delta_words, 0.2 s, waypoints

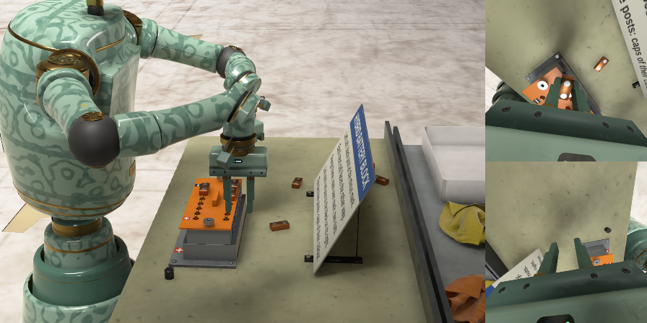R -19 657 1374, -1 100 0, -100 -1 7, 31. L -10 728 1767, 0 100 0, 59 0 -81, 21. Base. Camera 875, -1 38 93, 100 2 0

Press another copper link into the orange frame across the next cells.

R right 0 L left 31 up 3 near 29 ccw 14 tipleft 1 close 21 B500500500
